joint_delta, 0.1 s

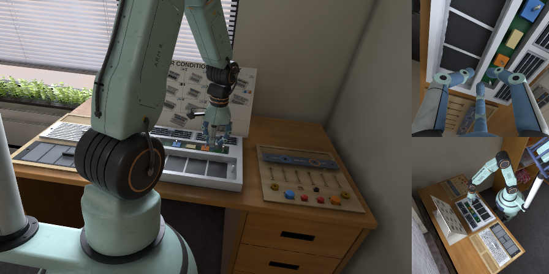R joints 23 12 124 7 35 -22, 328 -150 95, -1 0 -100, 99 -12 -1, 26, tips 0 -21 147, 18 11 147, -18 11 146. Torso joints 193. Base. Camera -364 -177 562, 84 7 -54, 13 -99 7

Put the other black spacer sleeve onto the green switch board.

R587526470511512341499t500500500i499500500m500500500 B500500500
